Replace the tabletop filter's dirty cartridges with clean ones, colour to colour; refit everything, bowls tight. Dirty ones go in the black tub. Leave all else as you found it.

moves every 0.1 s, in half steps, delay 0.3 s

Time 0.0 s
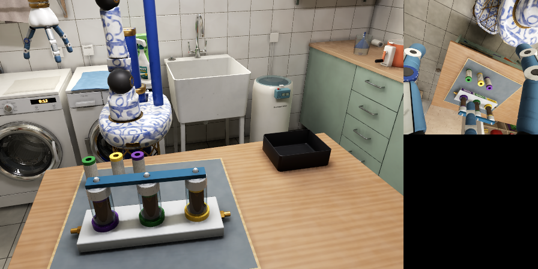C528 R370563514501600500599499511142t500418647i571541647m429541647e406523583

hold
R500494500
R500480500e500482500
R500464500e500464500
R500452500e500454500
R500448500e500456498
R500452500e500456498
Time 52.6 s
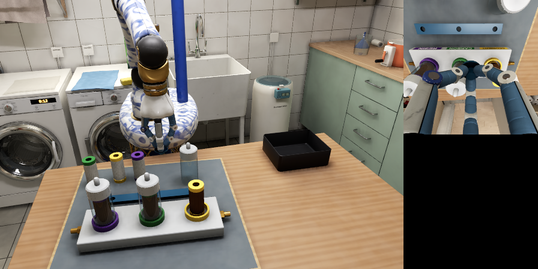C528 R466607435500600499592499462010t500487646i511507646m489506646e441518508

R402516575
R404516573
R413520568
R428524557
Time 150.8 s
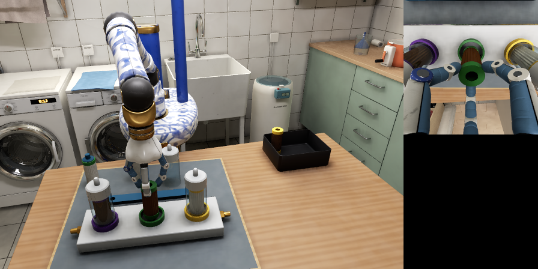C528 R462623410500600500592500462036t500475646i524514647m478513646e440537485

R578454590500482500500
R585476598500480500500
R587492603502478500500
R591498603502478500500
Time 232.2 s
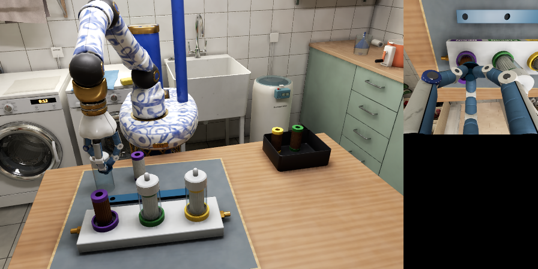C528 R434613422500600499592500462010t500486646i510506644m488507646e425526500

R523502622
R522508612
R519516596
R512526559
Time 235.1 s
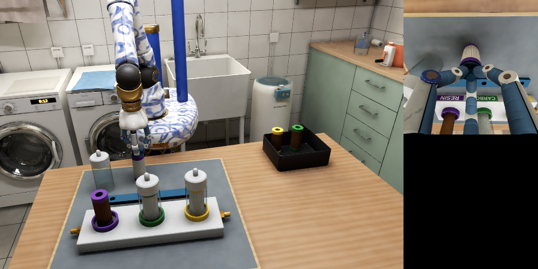C528 R443632469499600500592501461010t500487645i510506644m489508645e434512525

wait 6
R500526500
hold
hold
R500522500t500509496i489493494m512492494
R500518500t500503499i497498499m504498499
R500514500t500499500i501500500m499500500
R500510500t500499500i501501500m499501500
R500506500t500498500i501501500m498501500
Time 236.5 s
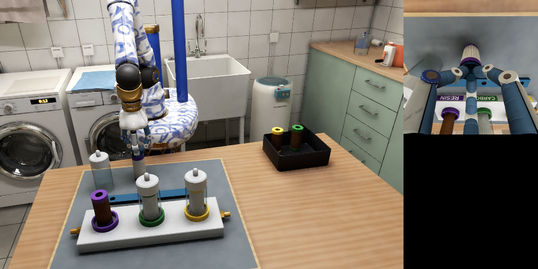C528 R444632469499600500592500461010t500487645i511506644m489508645e434512525

R500500500t500497500i502501500
R500482500t500492501i507504501m493503501
R500462498t500484502i514508502m486507502
R499440492500498500500t500482502i517509502m483508502
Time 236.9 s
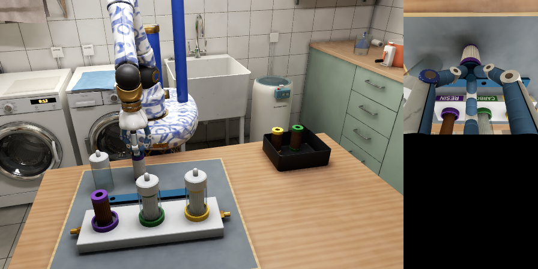C528 R444632469500600500592500461014t500485644i512507644m487509644e434512525

R496430476t500486501i513507501m487507501
R489448437
R479474400i504502500e455522431
R475490380
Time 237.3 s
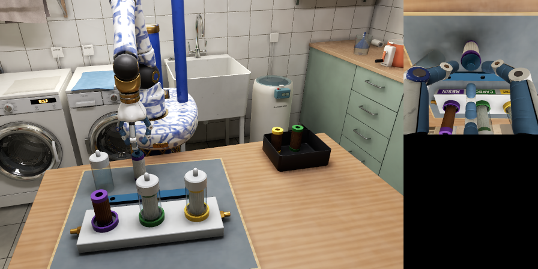C528 R443623467500600500592500462047t500468647i527515646m473516647e436510530

R473492380
R475492380
R475492380
R475494378
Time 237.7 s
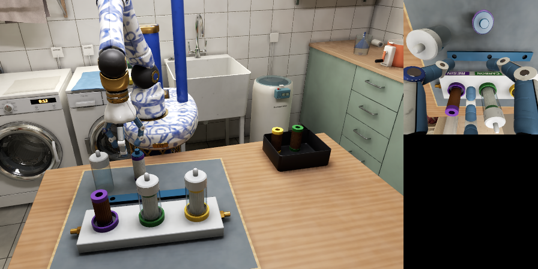C528 R439617447500600501593500462058t500463647i532518646m468519647e430514520

R477496382
R480510394
R482526414
R490542447
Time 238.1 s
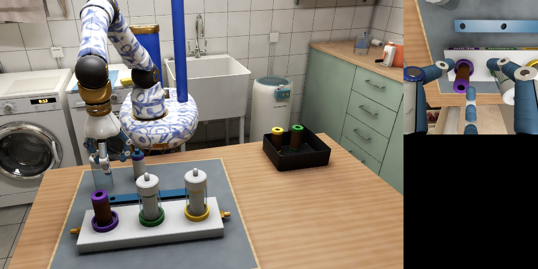C528 R434615421500600501593500462058t500463647i532518646m468519647e424526500

R496550478
R498546496
R500538500
R500522500
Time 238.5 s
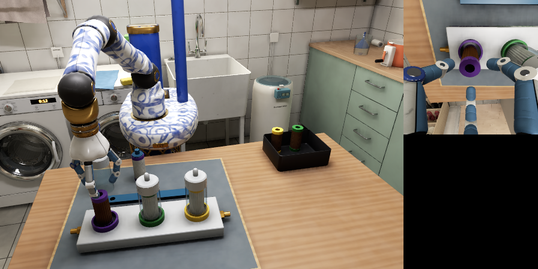C528 R431622406500600501593500462058t500463647i532518646m468519647e424540485

hold
R500500500
hold
Rt500503500i498499500m502498500
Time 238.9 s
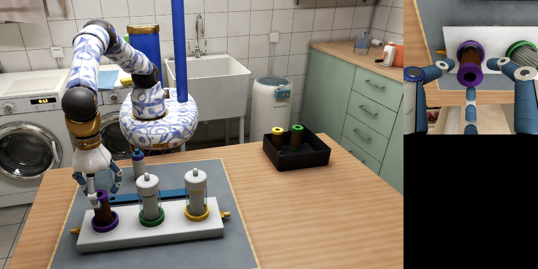C528 R431628406500600500593500462058t500463647i532518646m468519647e423542484

Rt500508500i493496500m507495500
R500500502500502500500t500512500i490494500m510494500
Rt500512500i490494500m511494500
R500500500t500502500i498499500m502499500
Rt500504497i494497497m507495496
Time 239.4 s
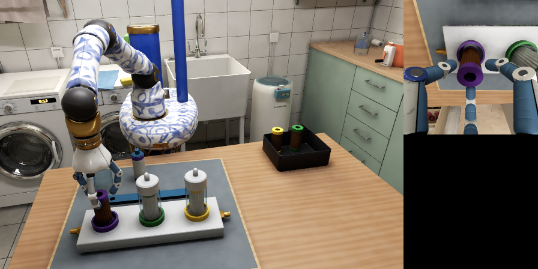C528 R431628406500600500593500462048t500469647i528516646m472516647e423542484

Rt500509495i488494494m513491493
hold
R500494500t500510496
R500476500t500511496i487493494m515490493
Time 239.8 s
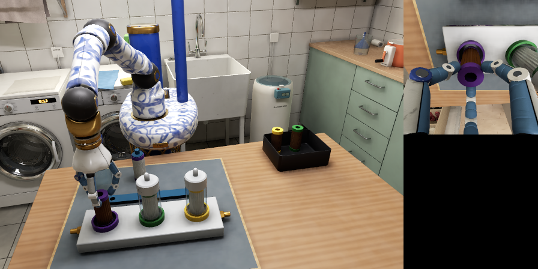C528 R431628406500600500592500462038t500473646i523513646m476514646e423542484

R500452502t500512495i485492493m516489492
R504426506t500513495m517488491
R513410515500498500500
R535416543500494500500
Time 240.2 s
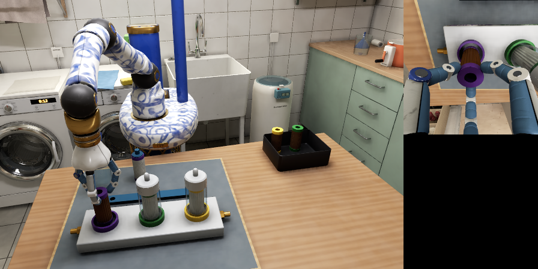C528 R431625406500600500592500462037t500474646i522512645m477514646e424541484

R557430572500490500500
R575454594500488500500
R583476600502486500500
R587494605502484498500e525448576
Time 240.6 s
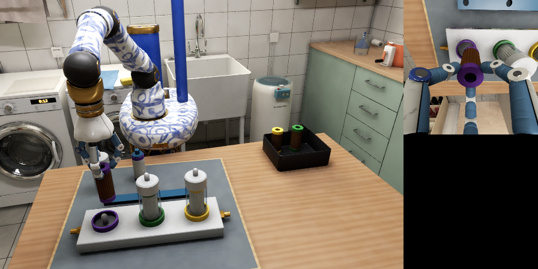C528 R436608412500600499593500464037t500474646i522512645m477513646e426534490

R589504605502484498500e527456572
R595506599502486500500e532464562
R604506590502486500500
R615506575502486498500
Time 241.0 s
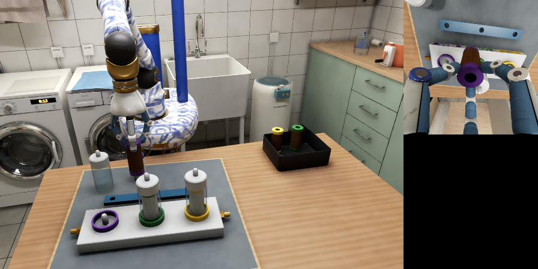C528 R453604433500600499597500474037t500474646i522512645m477513646e431520507

R622504563502486498500
R626504553502486498500
R629502551502486500500
R629502549500486500500
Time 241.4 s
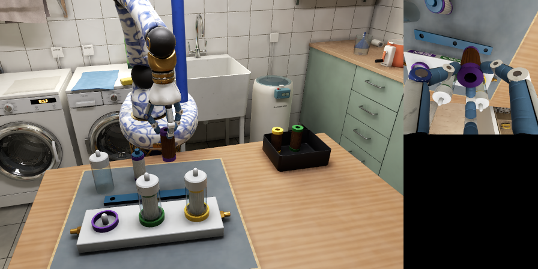C528 R475605451500600499599500484036t500474646i522512645m477513646e438514518

R629502549500486498500
R627502549500486498500
R627500549500486498500i485493494m516487492
R627500549500486498500
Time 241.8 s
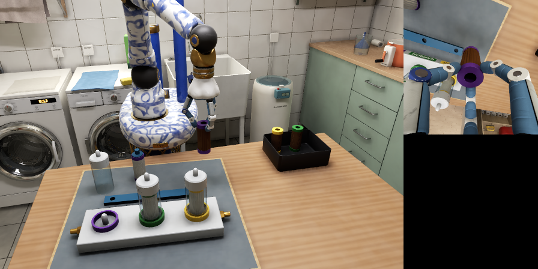C528 R502606462499600500600501494036t500474646i522512645m477513646e446515516

R627500549500486498500
R627502549500486498500
R627502549500486498500
R627502549500486498500
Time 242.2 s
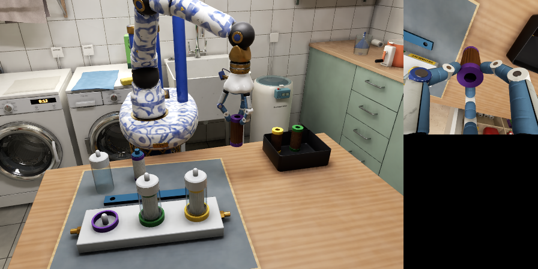C528 R529606473499600500600501504036t500474646i522512645m476513646e458520509

R623502549500486498500
R613514544500488498500
R598528537500490498500
R561538522498492498500
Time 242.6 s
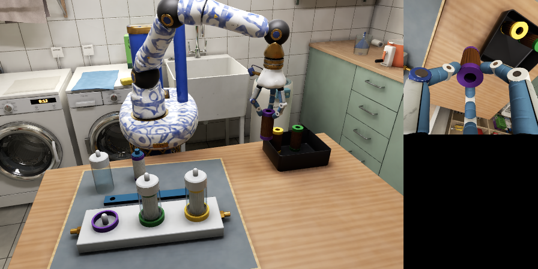C528 R556607483499600500599501515036t500474646i522512645m476513646e476529505

R525540508e517524493
R504524500
hold
R498500500500500498500
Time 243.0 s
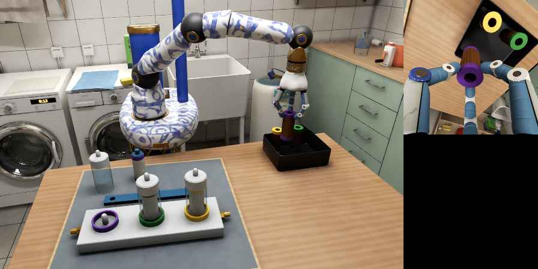C528 R573613490499600500598501522036t500474646i522512645m476513646e494541506

hold
hold
R500520498
R500544500
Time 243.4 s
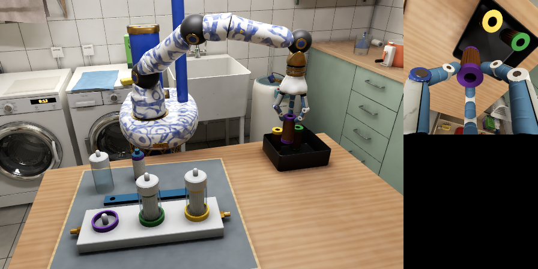C528 R573615490500600500598500522036t500474646i522512645m476513646e494542505

R500574498
R500590498
R500582500
R500562500
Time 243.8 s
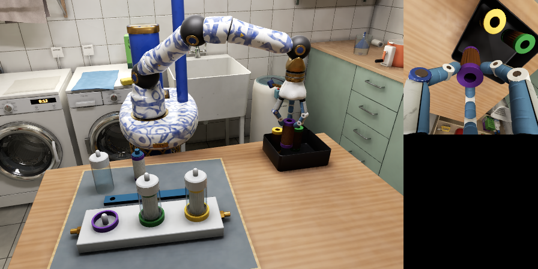C528 R573621490500600500598500522036t500474646i522512645m476513646e494543504

R500540500
R500522500
R500510500
R498502500
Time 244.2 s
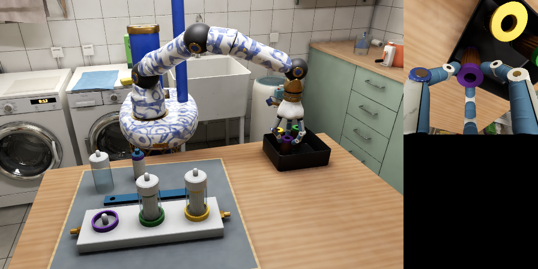C528 R573638490500600500598500522036t500474646i522512645m476513646e496549502

hold
hold
R500502500500498500500t500507497i493496497m509494496
R500500498500494500500t500501500i499500500m501500500
R498500498500492500500t500499500i501500500m499500500
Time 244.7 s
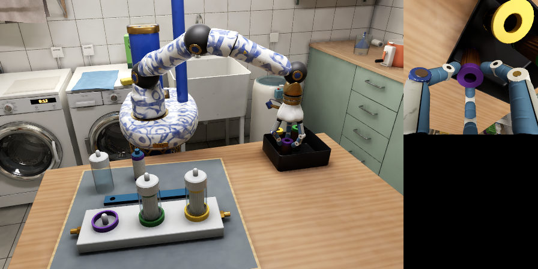C528 R573639490500600500598500522036t500474646i522512645m476513646e497550501

R498500500500492500500t500498500i501501500m499500500
R500500500500492500500t500498500i502501500m499500500
R500496500500494500500t500498500i502501500m498501500
R500478500500496500500t500493500i507504500m494504500
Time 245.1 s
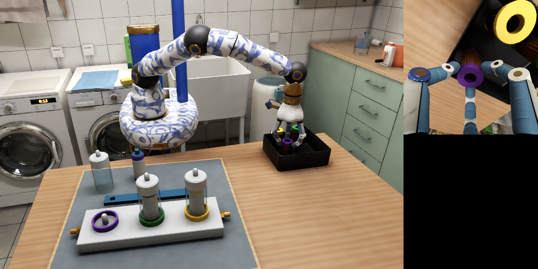C528 R573639490500600499597500526040t500472646i523513646m474514646e497550501

R496454502
R478434498502502500500i506503501m496503500
R452426493502506500500t500498501i503502501m498502500
R417446486500512500500
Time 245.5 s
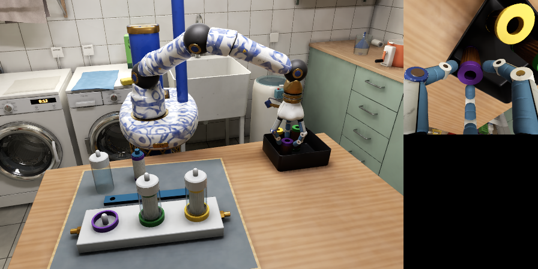C528 R573636490500600499596500529050t500467646i528516646m471516646e496549501

R385474482500518502500e406430497
R367490478500520502500
R365492478502520502500
R365492480502522502500
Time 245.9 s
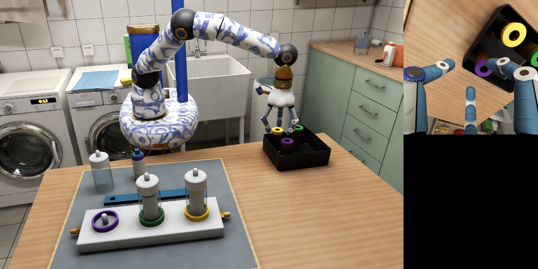C528 R561624488501600500597499523057t500464647i532518647m468518646e486538502

R365494478502522502500
R365494478502520502500
R365492478502520502500
R365492478500520502500
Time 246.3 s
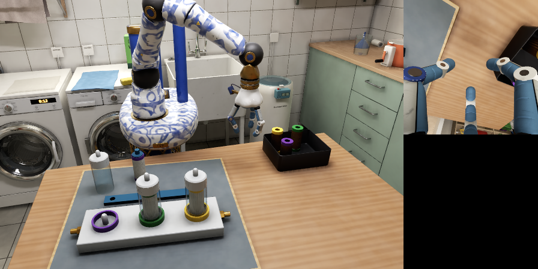C528 R533622483501600500600499508057t500464647i532518647m468518646e466524505

R363494478500520502500
R363494480502520502500
R365492478502520502500
R365492478502522502500
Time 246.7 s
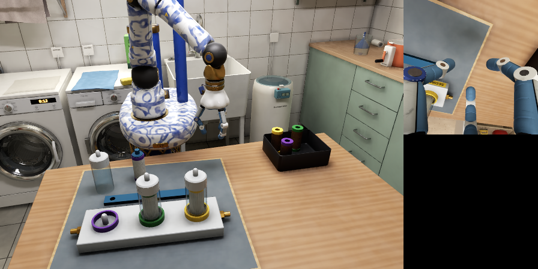C528 R505621478501600499600499493057t500464647i532518647m468518646e450515517

R365492478500522502500
R363492478500520502500
R365494478500520502500
R375502479500520502500
